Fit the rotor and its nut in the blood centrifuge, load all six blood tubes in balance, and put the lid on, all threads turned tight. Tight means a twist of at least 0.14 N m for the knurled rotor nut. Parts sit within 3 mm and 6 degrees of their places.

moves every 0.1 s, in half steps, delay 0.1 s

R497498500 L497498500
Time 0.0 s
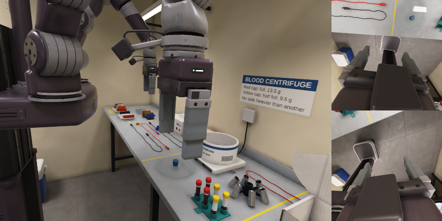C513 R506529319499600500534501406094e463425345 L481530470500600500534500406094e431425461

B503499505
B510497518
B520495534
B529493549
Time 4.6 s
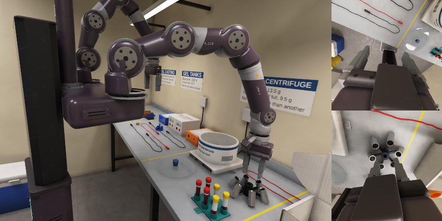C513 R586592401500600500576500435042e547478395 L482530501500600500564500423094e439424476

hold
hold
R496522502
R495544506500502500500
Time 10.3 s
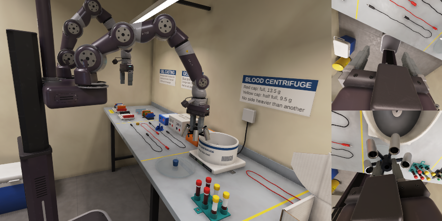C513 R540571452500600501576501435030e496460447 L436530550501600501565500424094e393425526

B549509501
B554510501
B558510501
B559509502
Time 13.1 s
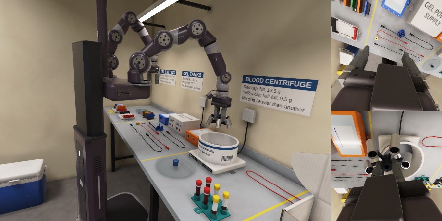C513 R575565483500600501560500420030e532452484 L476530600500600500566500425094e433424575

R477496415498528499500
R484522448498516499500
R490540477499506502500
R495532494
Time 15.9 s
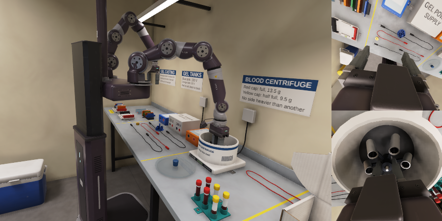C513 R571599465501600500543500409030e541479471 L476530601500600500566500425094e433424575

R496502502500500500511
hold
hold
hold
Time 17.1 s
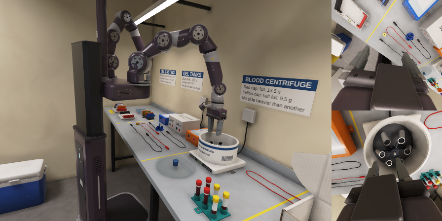C513 R566578474500600498552499414050e535460477 L453534607501600499586499449094e423422576

R439496597496468509500 L399516527502460501500
R438500599496466509500 L401514525500460503500
R438498596497466508500 L399514524500460503500
R435498596498466509500 L399516524500460503500
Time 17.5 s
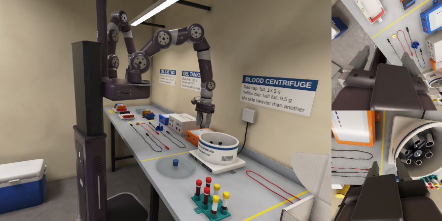C513 R554577495495600493571499429050e532456493 L432538613501600499597499477094e415422579

R436500595498468509500 L401516525502462501500
R436500595498468509500 L401514525502462501500
R433500592498468509500 L401514525500460503500
R432500589500468510500 L402514524500460503500
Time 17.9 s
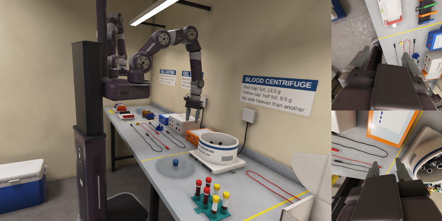C513 R541577516492599489586502448050e527455510 L411541619502600500600498506094e407423584

R430500590501466508500 L402514524500462503500
R426500587504466508500 L414512520500468503500
R423500585504468508500 L434510515500474503500
R424500583505468506500 L461504508500484503500
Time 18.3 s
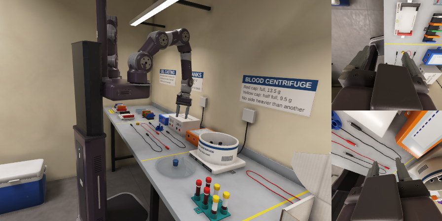C513 R526577535489599487595507471050e517455526 L392544625501600500595499532094e398426590

R424500580505466506500
R422502576506466505500 L498498499
R418502576508468503500
R413500575508468503500
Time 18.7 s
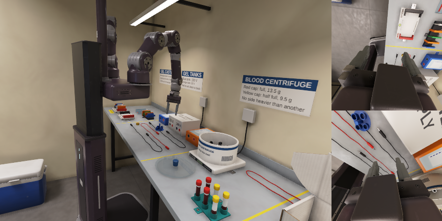C513 R510577553490599487599510496050e505456539 L389545626500600500593500536094e396427591

R413500572508468503500
R413500569509468502500
R411500565510468500500
R411500565510468500500
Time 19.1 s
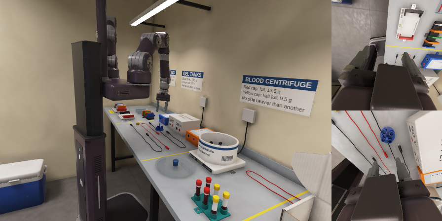C513 R492578569492599490597510520050e490457548 L389545626500600500593500536094e396427592

R409500564508468499500
R407500563510466497500
R406500564510466497500
R407502563508468499500
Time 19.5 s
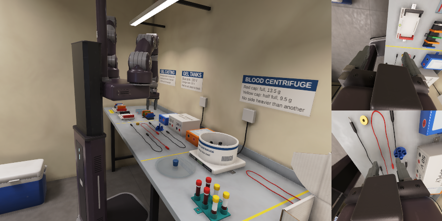C513 R472578584497600494590506544050e474459554 L389545626500600500593500536094e396427591

R410508562508468499500
R418526556507470498500
R429544547507476498500
R454566531504484498500
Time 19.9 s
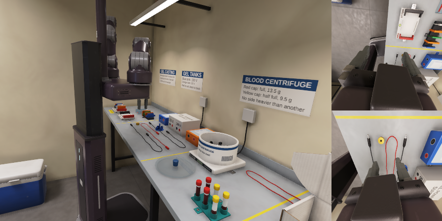C513 R454582597500600498578501563050e460466558 L389545626500600500593500536094e396427591

R479580514503492500500
R494582501
R500572497
R500542497
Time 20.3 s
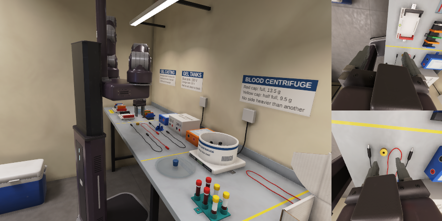C513 R450596600501600499574500567050e455481562 L389545626500600500593500536094e396427591

hold
R500500497
hold
hold
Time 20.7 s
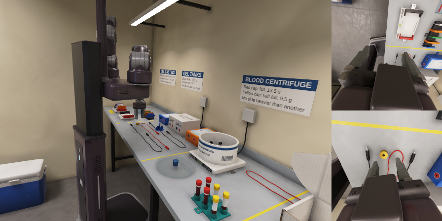C513 R450602600501600500574500567050e455486562 L389545626500600500593500536094e396427591

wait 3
R502500497 L501496496
R504500495
hold
L501498496
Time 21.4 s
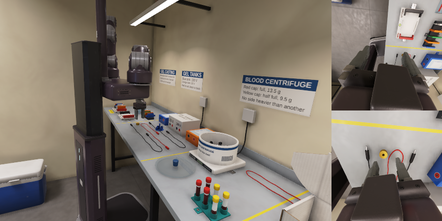C513 R450602600501600500574500567050e455486562 L389545626500600500593500536094e396427591

hold
R498502499
R488522499
R477544500502500501500
R481556498
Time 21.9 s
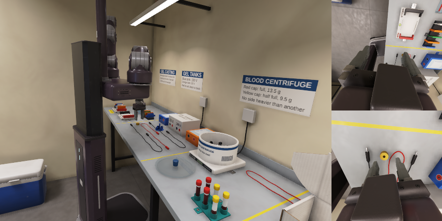C513 R449605600501600500574500567050e455488563 L389545625500600500593500536094e396427591

R491552498
R498530499
R501508498
hold
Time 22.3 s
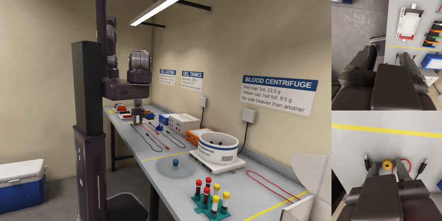C513 R447614600500600500574500567050e453499563 L389545626500600500593500536094e396427591

R501500498500500500460
R501500498500500500460
R500498497500500500465
hold
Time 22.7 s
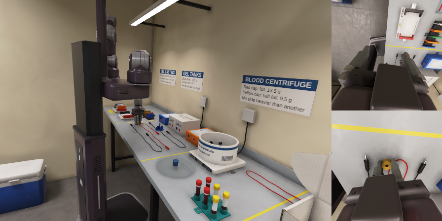C513 R447614600500600500574500567026e453499563 L389545625500600500593500536094e396427591

hold
hold
R501466498
R501430498
R501406498
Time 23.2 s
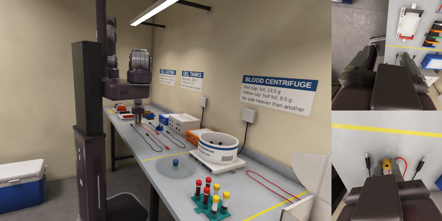C513 R447610601500600501574499567026e453496563 L389545626500600500593500536094e396427591

R501394496e501402496 Le500502500
R506386495499502502500
R516392489497504500500
R542410477498512499500
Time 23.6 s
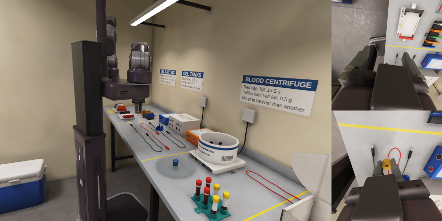C513 R448587600499600501575500566026e454475561 L389545625500600500593500536094e396427591

R571432463498520499500
R589458455500524500500
R599474449500528500500
R600482448498528499500
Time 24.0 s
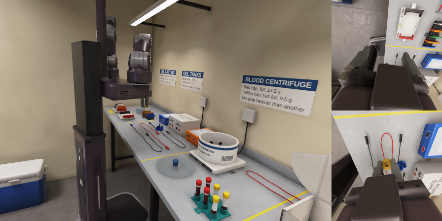C513 R463575592499600501584500554026e463459556 L389545625500600500593500536094e396427591

R599484449498528499500
R600484448498528499500
R598484446498528499500
R601484443498528499500
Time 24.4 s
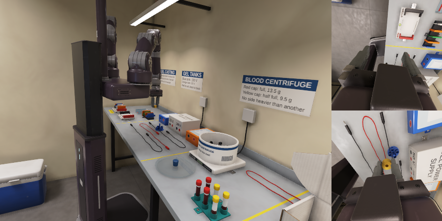C513 R484572581499600500593501536026e477453551 L389545626500600500593500536094e396427591

R599484442500528497500
R596486440501530498500
R594488436500530500500
R592490432498530499500
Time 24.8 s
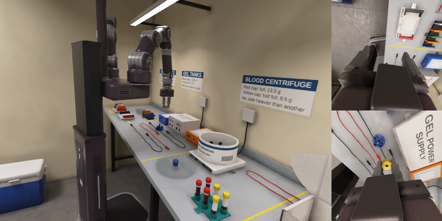C513 R505569569499600501599501515026e491449543 L389545625500600500593500536094e396427591

R587492428498530499500
R584494423498530499500
R583496417498530499500
R577498415498530499500
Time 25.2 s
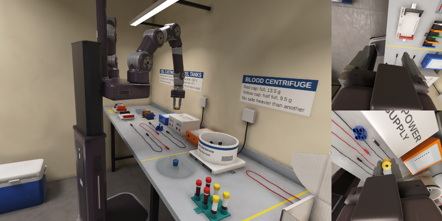C513 R523568553499600501600501493026e505447533 L389545626500600500593500536094e396427591

R572500411498530499500
R570502407498530499500
R565504404498530499500
R560506400498530499500
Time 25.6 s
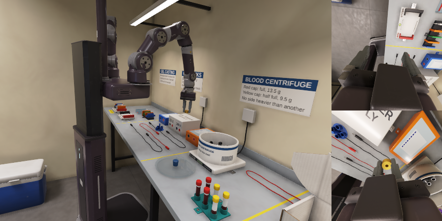C513 R539568535498600501596502471026e516447521 L389545625500600500593500536094e396427591

R558508401498530499500
R554510398498528499500
R550510397498528499500
R546512397498528499500
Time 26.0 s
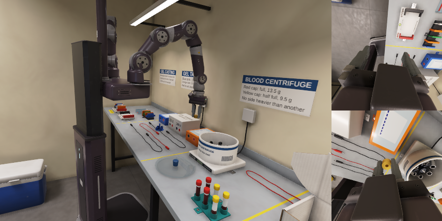C513 R550571514498600501588502452026e525449506 L389545625500600500593500536094e396427591

R547512395498528499500
R546512397498528499500
R546512397497528498500
R544514395497528498500
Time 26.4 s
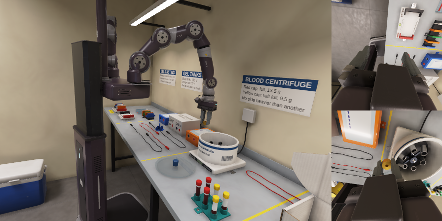C513 R560574492499600501576502435026e531453491 L389545625500600500593500536094e396427591

R544514398498528499500
R542522404498526499500
R537532415498524499500
R523546442498516499500
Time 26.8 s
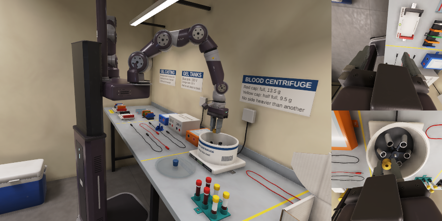C513 R568577473499600501563502422026e535460477 L389545625500600500593500536094e396427591

R511554473498508499500
R502536491
R498512499
hold
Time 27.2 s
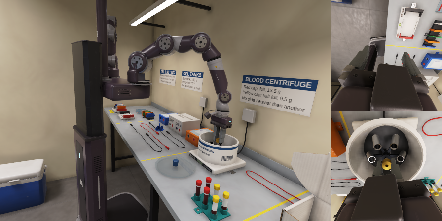C513 R572587465499600501557501418026e538470471 L389544625500600500593500536094e396427591

hold
hold
hold
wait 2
R498498503
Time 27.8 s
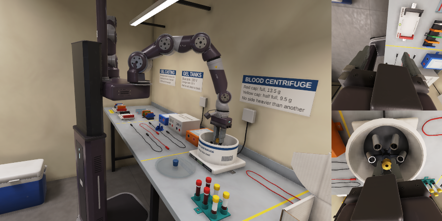C513 R572587465499600500557501418026e538470471 L389545625500600500593500536094e396427591

hold
hold
hold
R496506499
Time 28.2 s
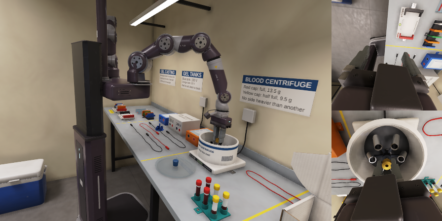C513 R572587466499600500557501418026e538470472 L389545625500600500593500536094e396427591

R494516501
R496518502
R497514500
R497512500
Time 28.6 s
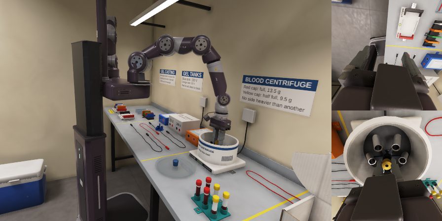C513 R571591466499600500557501418026e539472472 L389545625500600500593500536094e396427591

R496512502
R496508502
R496504502500500500500
hold
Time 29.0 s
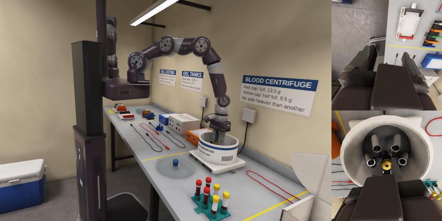C513 R571592465500600500557500418026e539474471 L389545625500600500593500536094e396427591

hold
R496504502500546500500
R496504502500592500500
R496504502500610500500
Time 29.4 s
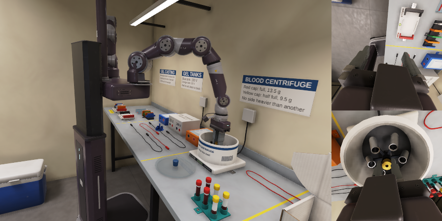C513 R571592465500600500536500407026e539474471 L389545625500600500593500536094e396427591

R496504502502610501500
R496504502503610500500
R496504502500610500500
R496504502502610501500
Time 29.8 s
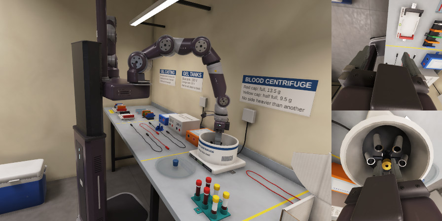C513 R571592465500600500466500406026e539474471 L389545625500600500593500536094e396427591

R496504502503610500500
R496504502502612501500
R496504502503612500500
R496504502503612500500
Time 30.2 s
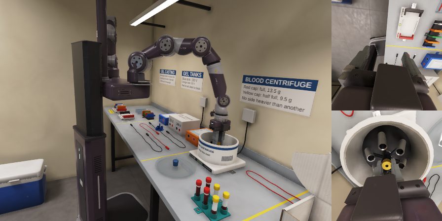C513 R571592466500600500404500471026e539474472 L389545625500600500593500536094e396427591

R496504502502612501500
R494502501502612501500e507500498 Le501500498
R494502501501610498500
R494502501502612501500
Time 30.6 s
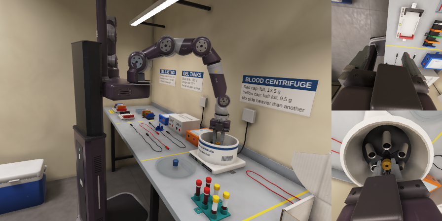C513 R571592466500600500414500551026e540474472 L389545625500600500593500536094e396427591

R494502501502612501500
R494502501500612500500
R493502502502604501500
R493502502502566501500
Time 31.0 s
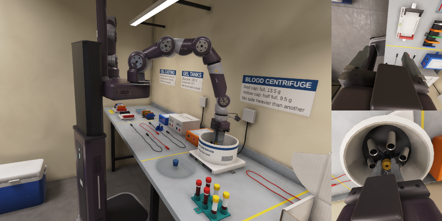C513 R572592465500600500478500598026e540474471 L389545625500600500593500536094e396427591

R493502502500524500500
hold
hold
R493502502502500501511
hold
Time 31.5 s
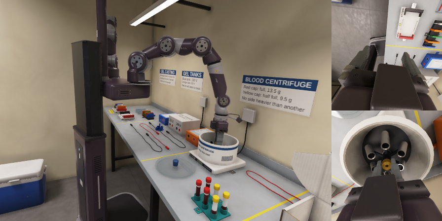C513 R572592465500600500498500600026e540473472 L389544625500600500593500536094e396427591

hold
hold
R498498499500494500500
R498498499500454500500
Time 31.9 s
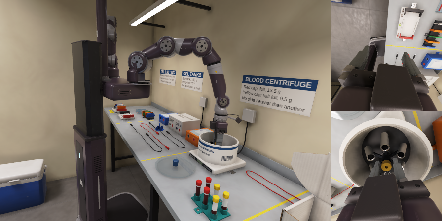C513 R571593466499600501497499600037e540474471 L389545625500600500593500536094e396427591

R500498500498412499500
R500498500498394499500
R497498500500390500500
R497500500500388500500
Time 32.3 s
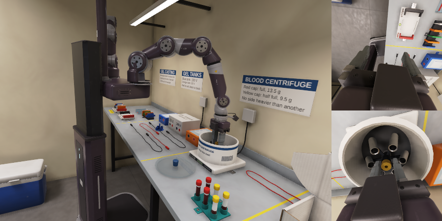C513 R571593466500600500446500584037e540474472 L389544625500600500593500536094e396427591

R498500499500390500500
R498498499500388500500
R497498500500390500500
R497498500500388500500
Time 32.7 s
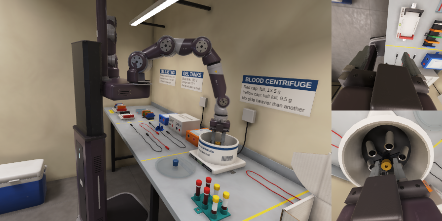C513 R571593466500600500401500517037e540474472 L389545625500600500593500536094e396427591

R498498499500390500500
R498498499500390500500
R500498500500388500500
R500498500500388500500
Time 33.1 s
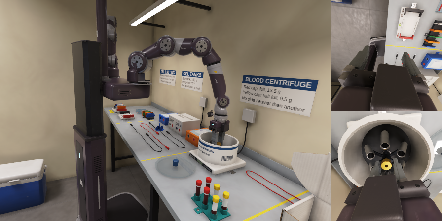C513 R571593466500600500421500439037e540474471 L389545625500600500593500536094e396427591

R498498499498390499500
R498498499498390499500
R497498500500390500500
R497498500500388500500
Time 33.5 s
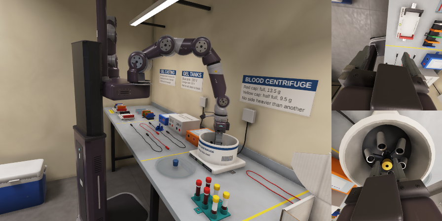C513 R571593466500600500493500400037e539474472 L389545625500600500593500536094e396427591

R498498499500388500500
R500498500500390500500
R498500499498390499500
R498500499498388499500
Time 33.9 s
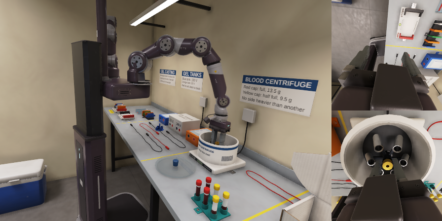C513 R571593466499600501569501428037e539474471 L389545625500600500593500536094e396427591

R497498500500388500500
R499498502500388500500
R500498500498390499500
R498498499498388499500e506496499 Le501500498
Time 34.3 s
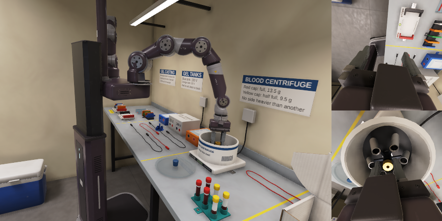C513 R571593466499600501600501503037e539474472 L389545625500600500593500536094e396427591

R498498499500388500500
R498498499500390500500
R498498499500396500500
R497498500500434500500
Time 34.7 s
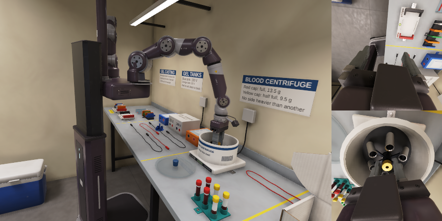C513 R571593466499600500565500576037e540474471 L389545625500600500593500536094e396427591

hold
hold
R498498499501500498464
hold
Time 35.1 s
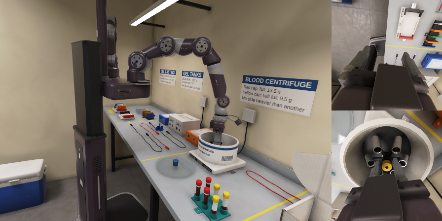C513 R571593466499600500540500592037e540474472 L389545625500600500593500536094e396427591

hold
hold
R499498502500508500500
R499498502500546500500
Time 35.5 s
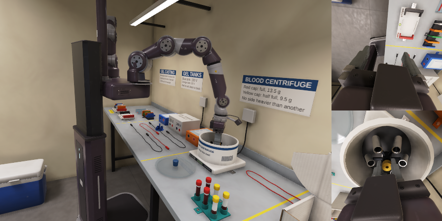C513 R571593466500600501540500592026e540474471 L389545625500600500593500536094e396427591

R499498502500588500500
R497498500500608500500
R497498500502610501500
R497498500502612501500
